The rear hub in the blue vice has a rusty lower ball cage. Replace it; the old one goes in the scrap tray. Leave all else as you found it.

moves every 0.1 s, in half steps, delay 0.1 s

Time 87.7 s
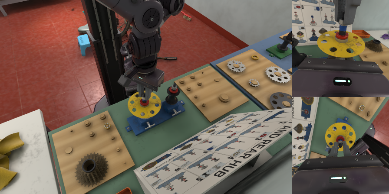C553 R501619340500600500412500548023e445501326 L502639338524521405403500475023e529587449

R499498503500500500500
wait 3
R498500501
hold
hold
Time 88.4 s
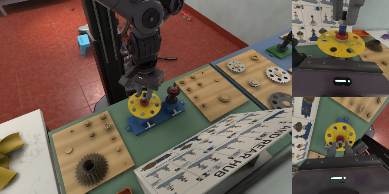C553 R501619340500600500412500548027e445501326 L501639338524521405403500475023e529587449

hold
R499498503500544500500
R499498503500590500500
R499498503500604500500
R501500502500606500500
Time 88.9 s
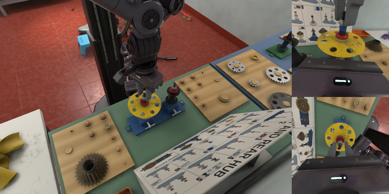C553 R501619340500600500440500580027e442506324 L502639338524521405403500475023e529587449

R501500502500606500500
R499498503500606500500
R499498503498606501500
R499500503500604500500e495526497
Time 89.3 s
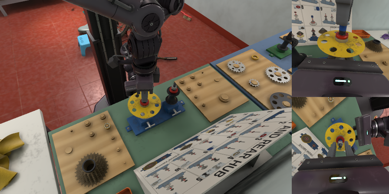C553 R501619340500600500517500599027e439514323 L501639338524521405403500475023e529587449

R499500503500604500500
R499498503500606500500
R498498501500606500500
R498498501500606500500
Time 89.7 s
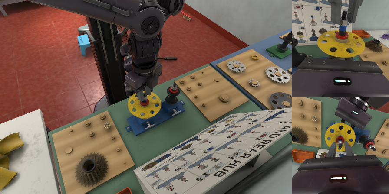C553 R501619340500600500583500556027e436520322 L501639338524521405403500475023e529587449

R501500502500604500500
R501500502500604500500e499522503
R499498503501606502500e507502502
R499498503500606500500
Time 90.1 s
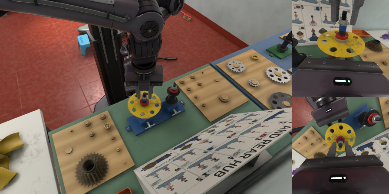C553 R501620340500600501598500480027e434524322 L501639338524521405403500475023e529587449

R501498502498606501500e503504501
R499500503500606500500e504498501
R501498502500606500500e506492500
R499498503500606500500e504498501
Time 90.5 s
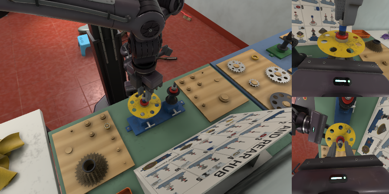C553 R501620340500600500553500415027e435524322 L501639338524521405403500475023e529587449

R499498503500606500500e503504501
R499500503500606500500e503502501
R499498503500604500500
R499498503500606500500e504498501
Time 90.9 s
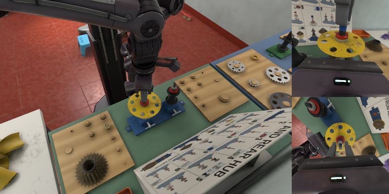C553 R501619340500600500476500403027e434525323 L501639338524521405403500475023e529587449

R499500503500606500500
R501498502500598500500e498508501
R498498501500560500500
R499498503500520500500
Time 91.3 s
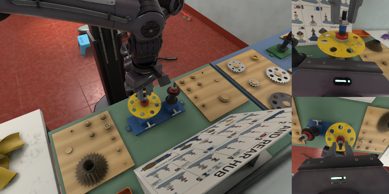C553 R501619340500600500417500445027e434525323 L501639338524521405403500475023e529587449

hold
R499500503500500500473
hold
hold
hold
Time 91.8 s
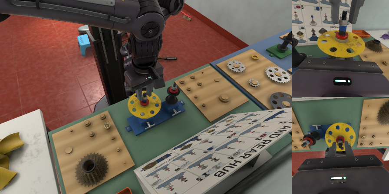C553 R501620340500600500415500448027e434526323 L501639338524521405403500475023e529587449

hold
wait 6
R498498501
hold
hold
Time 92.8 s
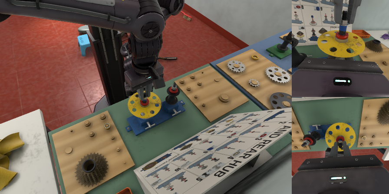C553 R501620340500600500415500448016e434526323 L502639338524521405403500475023e529587449

R498498501500456500500
R498498501500410500500
R498498501500394500500
R498498501500394500500e510470499
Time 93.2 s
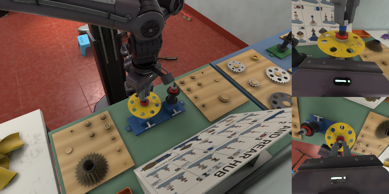C553 R501620340500600500453500412016e435523322 L501639338524521405403500475023e529587449

R499498503500394500500
R499498503500394500500
R499498503500394500500e513472502
R499498503500394500500
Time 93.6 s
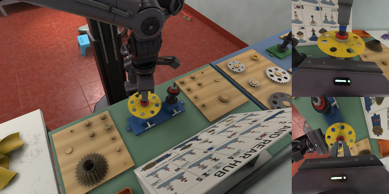C553 R501619340500600500531500405016e437516322 L501639338524521405403500475023e530588449

R499498503499394498500
R499498503499394498500e514464504
R497498503500394500500
R497498503498394501500
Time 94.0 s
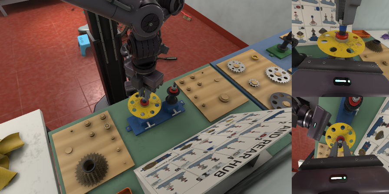C553 R501619340500600501590500456016e441509323 L501639338524521405403500475023e529587449

R497498503498394501500
R497498503500394500500e520468510
R497498503500394500500
R497498503500394500500
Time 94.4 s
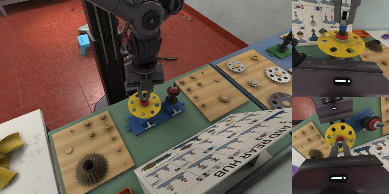C553 R501619340500600500594500534016e444503326 L502639338524521405403500475023e529587449

R497498503500394500500e511488507
R497498503500394500500e503500501
R497498503500394500500e500500500
R497498503500394500500e500500500
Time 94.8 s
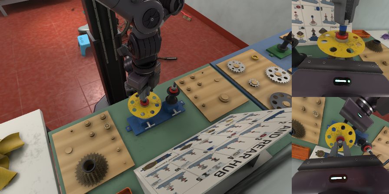C553 R501619340500600500540500592016e446501326 L502639338524521405403500475023e529587449

R497498503500394500500e500502500
R497498503500394500500e503498501
R496498501500394500500e499504498
R496498501500394500500e500498500
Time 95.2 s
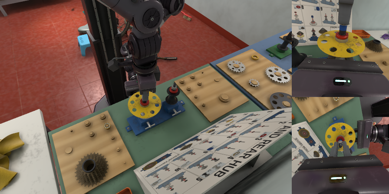C553 R501619340500600500462500592016e446501326 L502639338524521405403500475023e529587449

R496498501500394500500e503500501
R496498501498400501515e497510497
R496498501498438501511
R496498501500478500500
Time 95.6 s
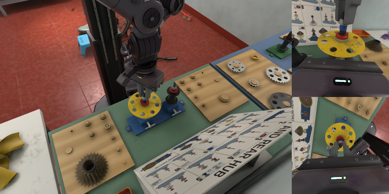C553 R501619340500600500413500549016e446501326 L502639338524521405403500475023e529587449

hold
hold
hold
hold
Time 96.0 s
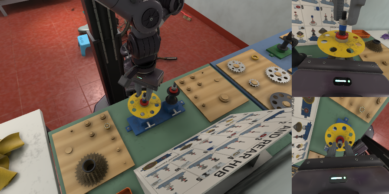C553 R500619340500600500412500547027e445501326 L501639338524521405403500475023e529587449

hold
hold
R499498503500546500500
R499498503500590500500
R499498503500604500500
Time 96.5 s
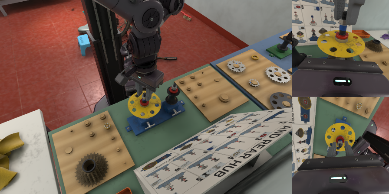C553 R500619340500600500433500574027e443504325 L501639338524521405403500475023e529587449

R501498502500606500500
R499500503500606500500
R499500503498604501500
R499498503498604501500
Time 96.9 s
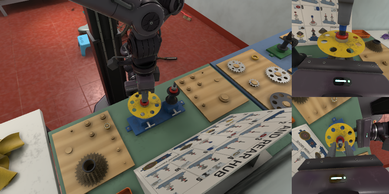C553 R500619340500600500506500600027e440512323 L501639338524521405403500475023e529587449

R499498503500606500500
R498500501500606500500
R498500501500606500500e491526499
R501498502500606500500
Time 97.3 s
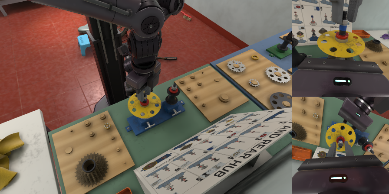C553 R500619340500600501577500564027e436518322 L501639338524521405403500475023e529587449

R501498504500604500500
R499500503498604501500
R499500503498606501500
R499498503500606500500e500500500
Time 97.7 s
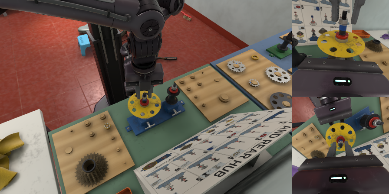C553 R500619340500600500599500490027e434525322 L501639338524521405403500475023e529587449

R499498503500606500500
R501498502500604500500e504496501
R499500503500606500500e504496501
R501498502500606500500e504496501
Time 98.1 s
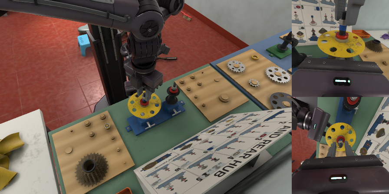C553 R500619340500600500561500421027e434523322 L501639338524521405403500475023e529587449

R499500503500606500500e503504501
R499498503500604500500e498508501
R499498503500604500500e500500500
R499498503500606500500e504498501
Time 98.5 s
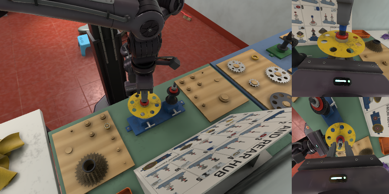C553 R500619340500600500486500401027e434524322 L501639338524521405403500475023e529587449

R499498503500606500500e504496501
R499500503500606500500
R501498502500598500500e496516501
R498500501500562500500
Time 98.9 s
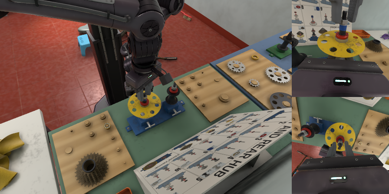C553 R500619340500600500420500440027e434525323 L501639338524521405403500475023e529587449

hold
R499498503
R499498503500500500473
hold
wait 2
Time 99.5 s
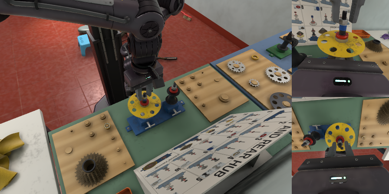C553 R500619340500600500415500448027e434526322 L501639338524521405403500475023e529587449

hold
hold
hold
hold
R498498501500454500500
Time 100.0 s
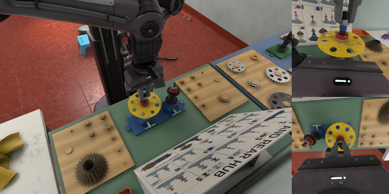C553 R501619340500600500415500448016e434526322 L502639338524521405403500475023e529587449

R498498501500410500500
R498498501498396501500e515470500
R498498501498394501500
R499498503500394500500
